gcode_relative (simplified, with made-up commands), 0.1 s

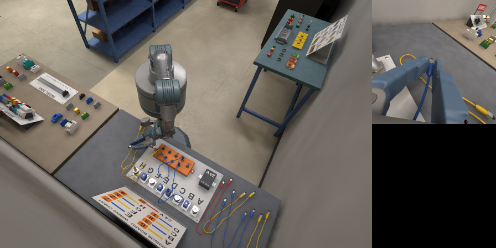R 368 -253 85, -2 -89 -45, -100 4 -5, 12. Base. Camera 1019 -147 1254, -52 18 -84, 25 97 5

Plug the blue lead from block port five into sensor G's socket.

G91 G1 X2.9 Y0.2 Z8.5 A1.5 B-4.3 C-3.2 S0.0
